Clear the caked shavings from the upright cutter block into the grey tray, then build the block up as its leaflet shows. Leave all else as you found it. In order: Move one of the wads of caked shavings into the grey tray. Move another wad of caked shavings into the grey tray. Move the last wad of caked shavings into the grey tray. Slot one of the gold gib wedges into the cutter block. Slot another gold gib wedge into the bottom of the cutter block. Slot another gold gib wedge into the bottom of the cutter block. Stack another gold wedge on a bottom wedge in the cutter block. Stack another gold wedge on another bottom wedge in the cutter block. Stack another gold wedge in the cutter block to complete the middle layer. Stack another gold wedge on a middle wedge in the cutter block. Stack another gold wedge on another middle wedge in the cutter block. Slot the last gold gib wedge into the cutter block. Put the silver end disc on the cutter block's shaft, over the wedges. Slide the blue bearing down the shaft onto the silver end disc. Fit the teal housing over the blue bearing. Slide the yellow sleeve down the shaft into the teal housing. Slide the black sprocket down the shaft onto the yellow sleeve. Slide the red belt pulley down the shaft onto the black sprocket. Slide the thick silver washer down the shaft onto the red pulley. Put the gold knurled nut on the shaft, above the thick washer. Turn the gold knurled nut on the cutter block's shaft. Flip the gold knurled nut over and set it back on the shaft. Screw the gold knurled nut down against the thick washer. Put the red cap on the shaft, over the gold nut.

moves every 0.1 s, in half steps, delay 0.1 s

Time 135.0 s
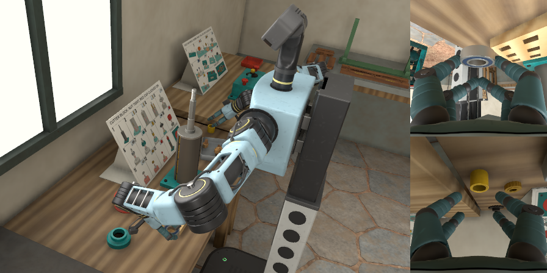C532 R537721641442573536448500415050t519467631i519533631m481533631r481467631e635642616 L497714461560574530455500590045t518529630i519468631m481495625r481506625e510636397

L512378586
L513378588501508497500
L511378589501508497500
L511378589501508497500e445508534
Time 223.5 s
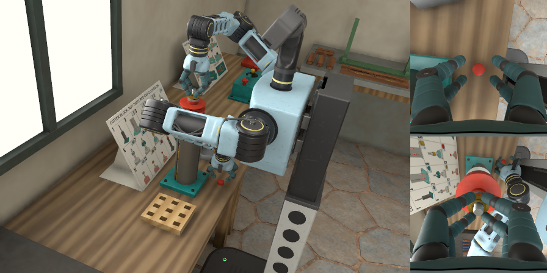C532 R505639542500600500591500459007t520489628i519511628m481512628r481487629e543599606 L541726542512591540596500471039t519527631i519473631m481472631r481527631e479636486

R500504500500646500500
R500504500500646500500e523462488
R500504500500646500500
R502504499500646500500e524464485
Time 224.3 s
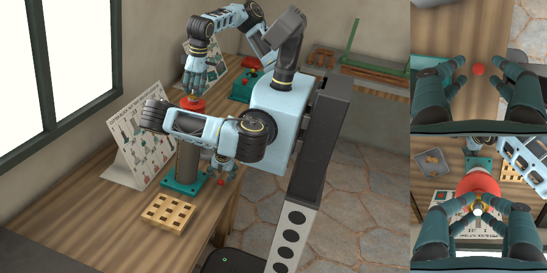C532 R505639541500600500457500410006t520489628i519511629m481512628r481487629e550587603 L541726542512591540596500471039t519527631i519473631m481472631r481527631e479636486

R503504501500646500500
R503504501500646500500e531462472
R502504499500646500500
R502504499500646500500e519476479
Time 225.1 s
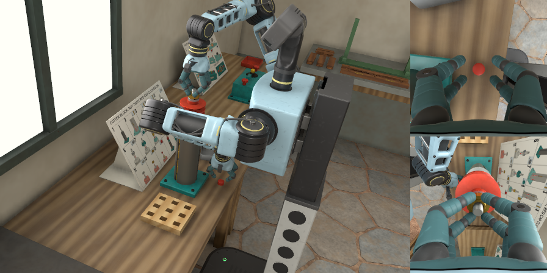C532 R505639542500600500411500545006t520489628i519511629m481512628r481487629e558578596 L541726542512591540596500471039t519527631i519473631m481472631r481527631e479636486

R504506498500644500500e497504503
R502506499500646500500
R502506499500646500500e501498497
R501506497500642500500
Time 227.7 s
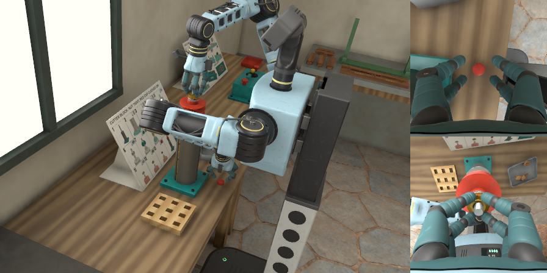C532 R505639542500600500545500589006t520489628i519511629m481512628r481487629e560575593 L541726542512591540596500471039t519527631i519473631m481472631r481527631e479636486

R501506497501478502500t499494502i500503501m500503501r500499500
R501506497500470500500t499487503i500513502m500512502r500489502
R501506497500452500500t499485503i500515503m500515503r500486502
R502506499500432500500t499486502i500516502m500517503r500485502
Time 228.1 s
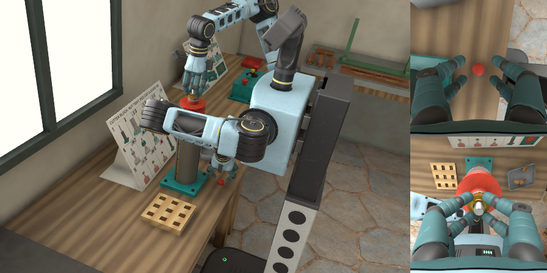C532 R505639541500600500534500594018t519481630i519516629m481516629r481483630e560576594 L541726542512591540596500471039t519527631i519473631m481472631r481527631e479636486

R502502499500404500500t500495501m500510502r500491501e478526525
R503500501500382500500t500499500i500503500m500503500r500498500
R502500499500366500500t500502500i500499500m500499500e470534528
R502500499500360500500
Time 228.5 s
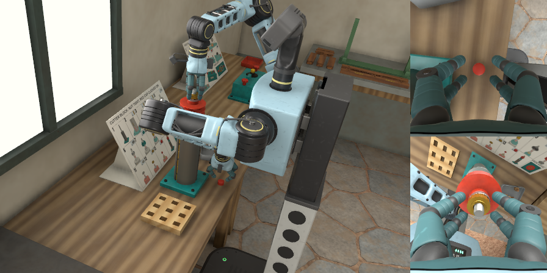C532 R505640542500600500483500599038t519473631i519528631m481527631r481473631e557579598 L541726542512591540596500471039t519527631i519473631m481472631r481527631e479636486

R502500499500358500500
R502500499500358500500m500499500e471540523
R502500499500356500500
R502500499500356500500e474538515
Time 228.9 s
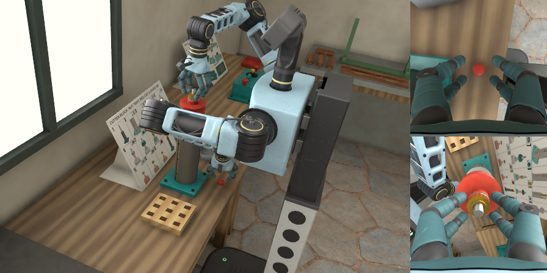C532 R505640542500600500419500558035t518475631i519526631m481526631r481474631e552585602 L541726542512591540596500471039t519527631i519473631m481472631r481527631e479636486

R502500499500356500500
R502500499500358500500
R501498497500358500500e474536511
R501498497500358500500
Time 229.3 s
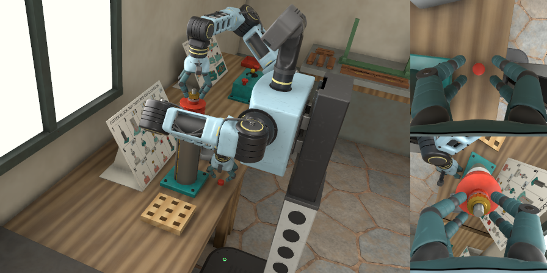C532 R505640542500600500401500483035t518475631i519526631m481526631r481474631e548592605 L541726542512591540596500471039t519527631i519473631m481472631r481527631e479636486

R501500497500356500500
R501500497500356500500e476534506
R502500499502356499500
R502500499502358499500
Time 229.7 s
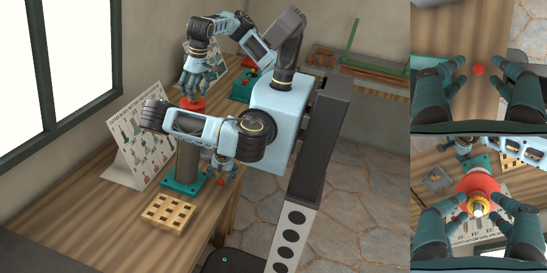C532 R505640541500600500443500418035t518475631i519526631m481526631r481474631e544598606 L541726542512591540596500471039t519527631i519473631m481472631r481527631e479636486

R502500499500358500500e478534500
R502500499500358500500
R502500499500356500500e489518500
R501500497500356500500e493510499
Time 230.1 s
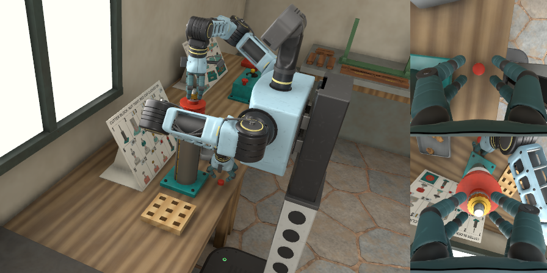C532 R505640542500600500517500401035t518475631i519526631m481526631r481474631e540603607 L541726542512591540596500471039t519527631i519473631m481472631r481527631e479636486

R503500497500356500500e495506498
R503500497500356500500e499500498
R502498499501356502500
R502498499501358502500e502496499
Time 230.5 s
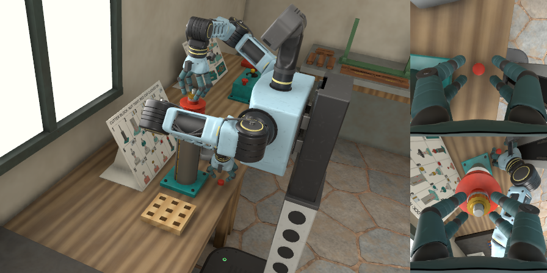C532 R505640541500600500582500443035t518475631i519526631m481526631r481474631e540604606 L541726542512591540596500471039t519527631i519473631m481472631r481527631e479636486

R502498499501358502500e498504501
R502500499500358500500e502496499
R504500498500356500500e500500500
R502500499500360500500
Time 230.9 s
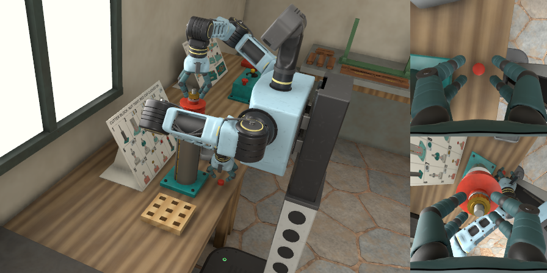C532 R505640542500600500599500517035t518475631i519526631m481526631r481474631e539604606 L541726542512591540596500471039t519527631i519473631m481472631r481527631e479636486

R502498499500376500500
R502500499500398500500e491518499
R502500499501434502500
hold
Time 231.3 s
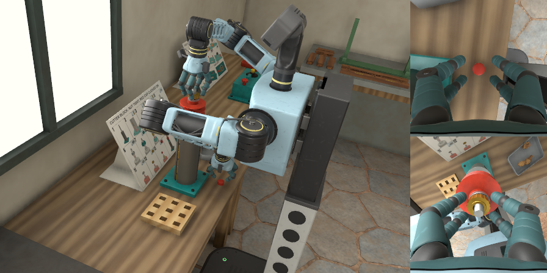C532 R505640542500600500567500574035t518475631i519526631m481526631r481474631e538606606 L541726542512591540596500471039t519527631i519473631m481472631r481527631e479636486

hold
R501498497500496500500
hold
hold
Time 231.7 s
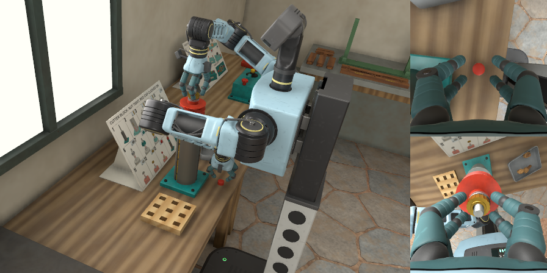C532 R505640542500600500560500580035t518475631i519526631m481526631r481474631e538607606 L541726542512591540596500471039t519527631i519473631m481472631r481527631e479636486

R502500499500508500500t500506500i500494500m500494500r500506500
R504500498500518500500t500512500i500488500m500488500r500512500
R504500498500540500500t500512500i500488500m500488500
R504498498500564500500t500505500r500508500
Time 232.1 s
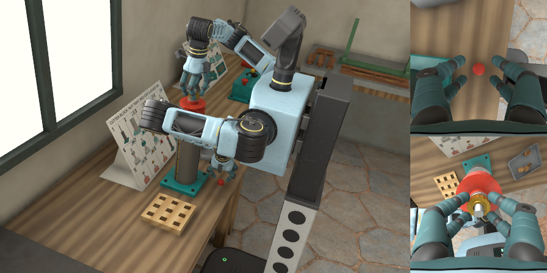C532 R505640542500600500564500577021t518482631i519520631m481519631r481480631e538607606 L541726542512591540596500471039t519527631i519473631m481472631r481527631e479636486

R502498499500596500500t500503498i500495498m500494497r500505498e512478502
R502500499500620500500t500508496i500487494m500485493r500513494
R502500499500636500500t500514493i500480490m500478489r500521490e519466499
R502500499500642500500m500479490
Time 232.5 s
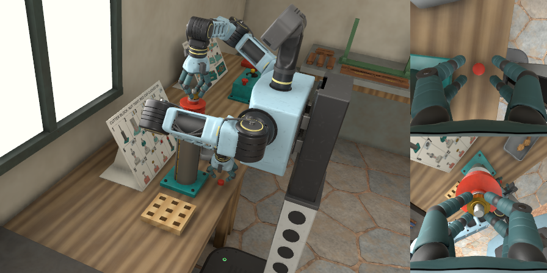C532 R505640542500600500593500535015t519484630i519516631m481516631r481484631e540604607 L541726542512591540596500471039t519527631i519473631m481472631r481527631e479636486

R501498497500644500500t500512495m500481491r500519491e522464495
R501498497500644500500m500481491
R501498497500644500500e521464493
R502498499500646500500
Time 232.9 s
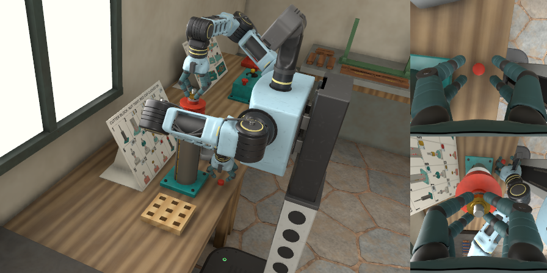C532 R505640542500600500595500468013t519486630i519515630m481515630r481484630e543599606 L541726542512591540596500471039t519527631i519473631m481472631r481527631e479636486

R502498499500646500500e522462491
R502498499500646500500
R501498497500644500500e524462485
R501498497500644500500
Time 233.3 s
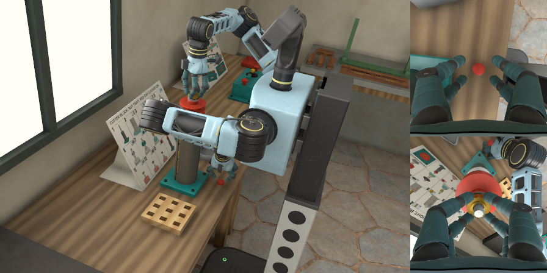C532 R505640542500600500534500406013t519486630i519515630m481515630r481484630e547593605 L541726542512591540596500471039t519527631i519473631m481472631r481527631e479636486

R501498497500644500500e527462482
R502498499500646500500
R502498499500646500500e528460479
R502498499500646500500
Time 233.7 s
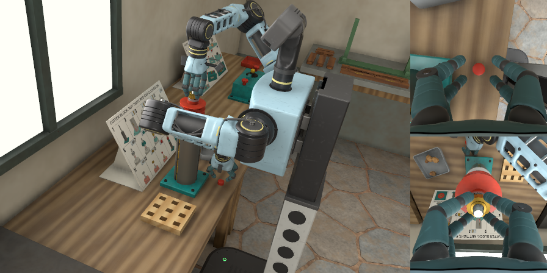C532 R505640542500600500457500410013t519486630i519515630m481515630r481484630e551587602 L541726542512591540596500471039t519527631i519473631m481472631r481527631e479636486

R502498499500644500500e530460474
R502498499500644500500
R502498499500644500500
R502498499500646500500e518478481
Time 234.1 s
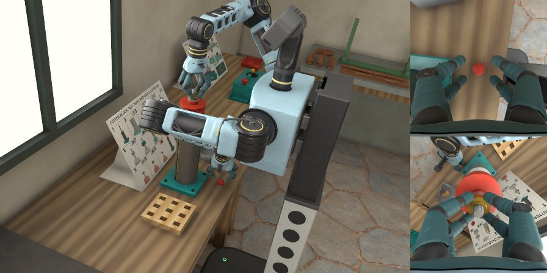C532 R505641542501600500405500468013t519486630i519515630m481515630r481484630e555581599 L541726542512591540596500471039t519527631i519473631m481472631r481527631e479636486

R502500499500646500500e509488490
R501500497501646502500e503496497
R502500499501644502500e502500499
R504498498500644500500e500500500
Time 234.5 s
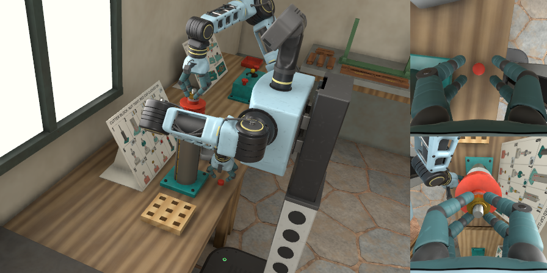C532 R505641542500600500411500545013t519486630i519515630m481515630r481484630e558578596 L541726542512591540596500471039t519527631i519473631m481472631r481527631e479636486

R504498498500644500500e499502503
R504500498500646500500e496502502
R502500499500646500500
R502500499500642500500
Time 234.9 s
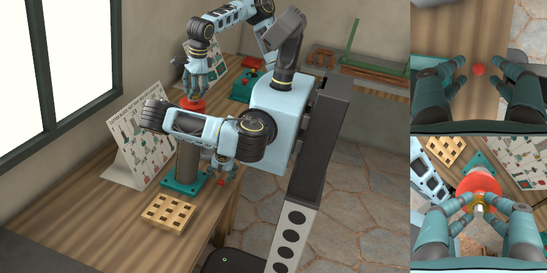C532 R505641542500600500470500595013t519486630i519515630m481515630r481484630e558578596 L541726542512591540596500471039t519527631i519473631m481472631r481527631e479636486

R501500497500626500500
R503500497500602500500
R501500497502566499500
hold
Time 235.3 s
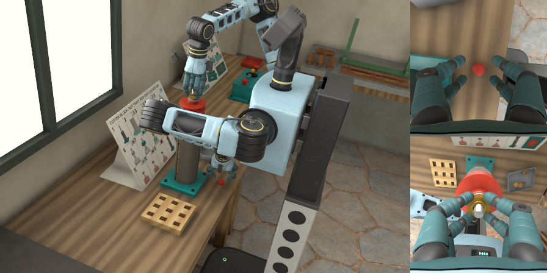C532 R505641542500600499535501594013t519486630i519515630m481515630r481484630e560575594 L541726542512591540596500471039t519527631i519473631m481472631r481527631e479636486

R502500499500514500500
Rt499510496i501482491m501481491r501519491
Ri501482491m501481491r501519491
Ri501482492m501481492r501519491
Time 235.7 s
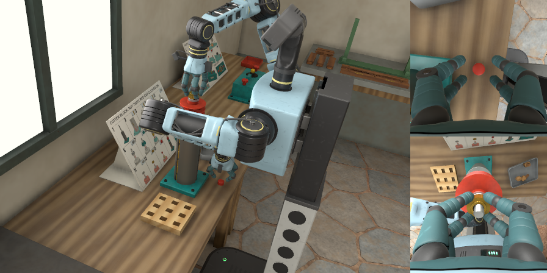C532 R505641542500600500545500589013t519485630i519515630m481515630r481484630e561574592 L541726542512591540596500471039t519527631i519473631m481472631r481527631e479636486

Rt499508497i501486494m501486494r501515494
R502498499500494500500t500503499i500495498m500495498r500505498
R502498499500488500500t500499500i500501500m500501500r500499500
R502500499501480502500t500497500i500503500m500503500r500497500
R502500499501472502500t500495500i500505500m500505500r500495500
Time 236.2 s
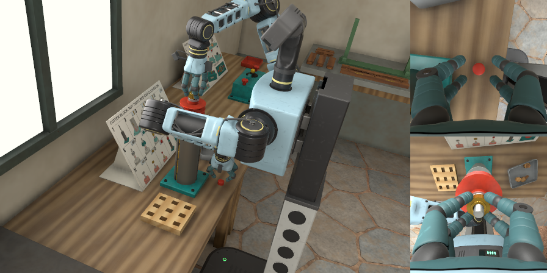C532 R505641542500600500541500591016t519484630i519516630m481517630r481483630e561575593 L541726542512591540596500471039t519527631i519473631m481472631r481527631e479636486

R501500497500454500500t500491500i500508500m500508500r500492500
R501500497500432500500t499490501i500509501m500509501r500491501
R501500497500404500500t499494501i500506501m500506501r500495501e475526524
R502500499500382500500i500503501m500502501
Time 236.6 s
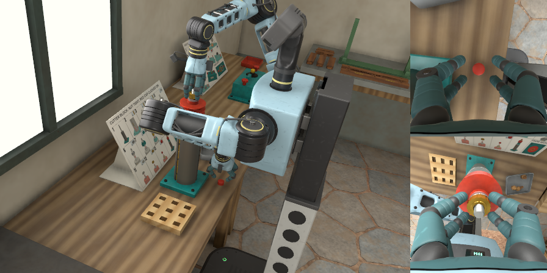C532 R505641541500600500516500599033t519475630i519524630m481524631r481475631e559576595 L541726542512591540596500471039t519527631i519473631m481472631r481527631e479636486

R502498499500368500500t500501500
R502498499500360500500t500501500r500501500e471538530
R502500499500358500500
R502500499500356500500
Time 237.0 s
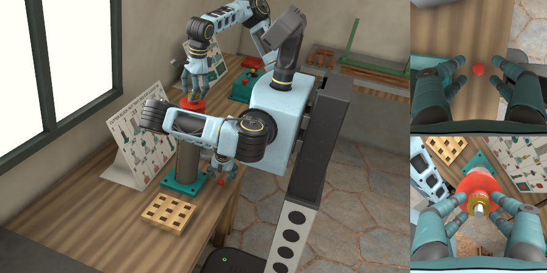C532 R505641541500600500447500585035t518474631i519526631m481525631r481474631e554582599 L541726542512591540596500471039t519527631i519473631m481472631r481527631e479636486

R504500498500356500500e473540522
R502500499500358500500
R502500499500358500500
R502500499500358500500e473536514
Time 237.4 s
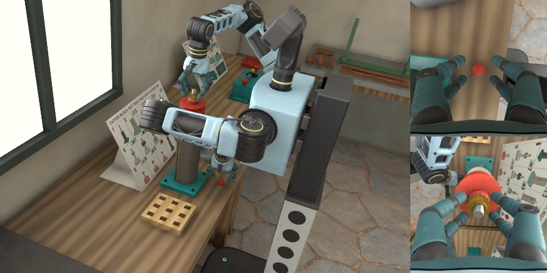C532 R505641542500600500402500522035t518475631i519526631m481525631r481474631e550588603 L541726542512591540596500471039t519527631i519473631m481472631r481527631e479636486

R502500499500356500500
R502500499500356500500
R501500497500356500500e475536508
R502500499500358500500
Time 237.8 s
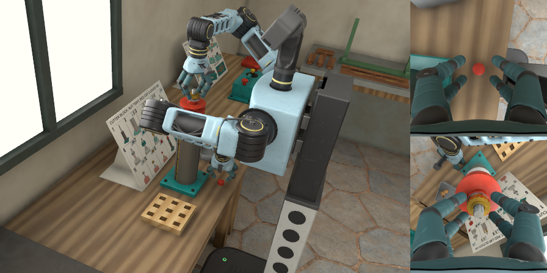C532 R505641542500600500416500446035t518475631i519526631m481525631r481474631e546594605 L541726542512591540596500471039t519527631i519473631m481472631r481527631e479636486

R501498497500358500500
R501498497502358499500e479534502
R502500499502356499500
R502500499502356499500e480530500
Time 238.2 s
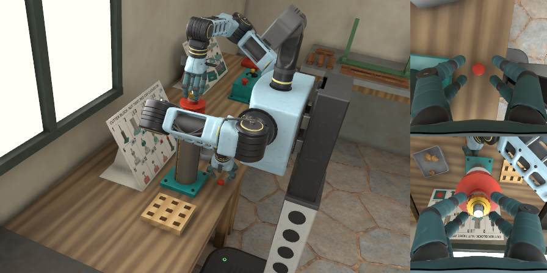C532 R505640542500600500478500402035t518475631i519526631m481525631r481474631e542600606 L541726542512591540596500471039t519527631i519473631m481472631r481527631e479636486

R501500497500356500500
R501500497500358500500e491512499
R502500499500358500500e496508500
R504500498500356500500e503498501
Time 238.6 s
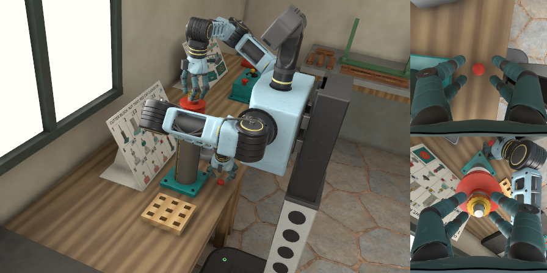C532 R505641542500600500554500416035t518475631i519526631m481525631r481474631e539604606 L541726542512591540596500471039t519527631i519473631m481472631r481527631e479636486

R504498498500356500500e500502500
R504498498500356500500e498504501
R502498499500356500500e500500500
R502500499501356502500
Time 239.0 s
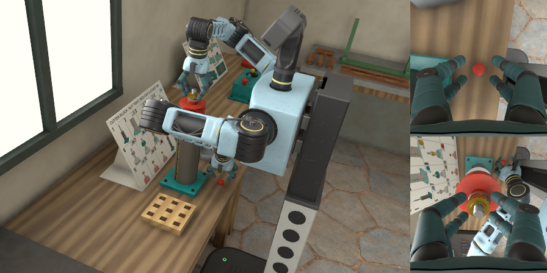C532 R505641542500600500598500478035t518475631i519526631m481525631r481474631e540604606 L541726542512591540596500471039t519527631i519473631m481472631r481527631e479636486

R501500497501358502500e492516501
R501500497500360500500
R502500499500376500500
R502500499500400500500e489522500
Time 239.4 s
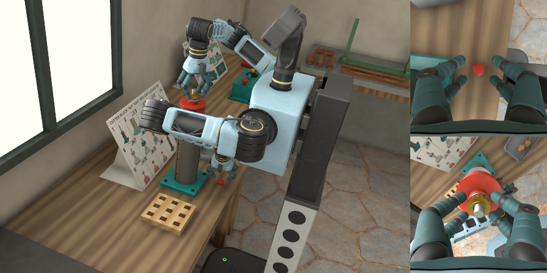C532 R505641542500600500585500553035t518475631i519526631m481525631r481474631e538606606 L541726542512591540596500471039t519527631i519473631m481472631r481527631e479636486

R502500499500434500500
hold
hold
hold
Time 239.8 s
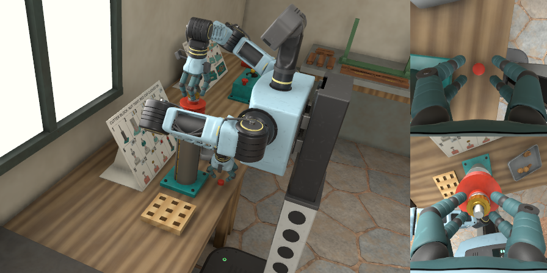C532 R505641542500600500560500580035t518475631i519526631m481525631r481474631e537609606 L541726542512591540596500471039t519527631i519473631m481472631r481527631e479636486

hold
hold
R502498499500508500500t500505501i500494500m500493500r500506500
R504498498500518500500t500511501i500488500m500487500r500512500
R502498499500540500500t500512500i500488500m500487500r500512500
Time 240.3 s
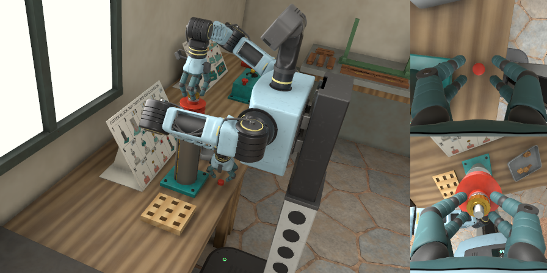C532 R505641542500600500561500579031t518477631i519524631m481523631r481477631e537609606 L541726542512591540596500471039t519527631i519473631m481472631r481527631e479636486

R501500497500564500500t500504499i500496499m500497499r500503499
R502500499500596500500t500504497i500494497m500492496r500507497e513476501
R502500499501620502500t500509495i500486493m500483492r500515493
R502498499501636502500t500514494i500479490m500477489r500521490
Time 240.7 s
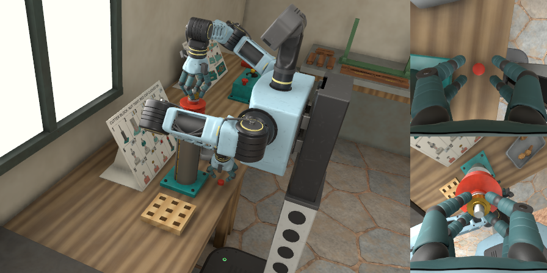C532 R505641542500600500586500552018t519483631i519517631m481517631r481483631e538608606 L541726542512591540596500471039t519527631i519473631m481472631r481527631e479636486

R502498499501642502500t500512495i500481491r500520491e519466499
R501498497500644500500i500482492
R501498497500644500500m500480491e521464498
R501498497500644500500m500481491
